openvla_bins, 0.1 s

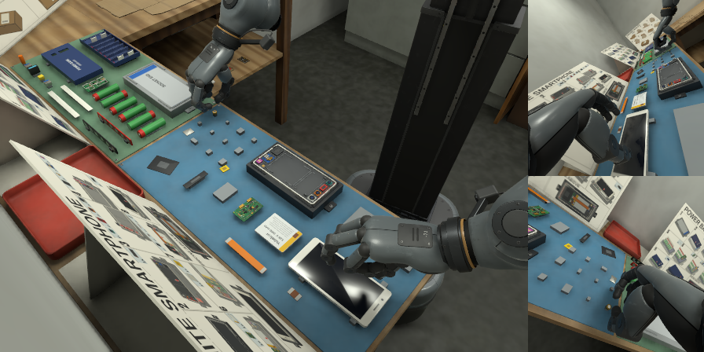R -115 -158 922, 1 68 74, -80 44 -40, 4, tips 17 32 107, 25 61 109, 6 44 75, -13 40 67. L 137 125 602, -33 58 75, 91 39 10, 60, tips 17 -8 124, 27 -84 125, 6 -85 124, -13 -41 67. Camera 604, -1 -67 -74

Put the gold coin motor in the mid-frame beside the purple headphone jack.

128 128 128 128 128 128 9 128 128 128 128 128 128 128 128 128 128 128 128 128 128 128 128 128 128 160 128 128 128 128 128 128 128 128 128 128 128 128
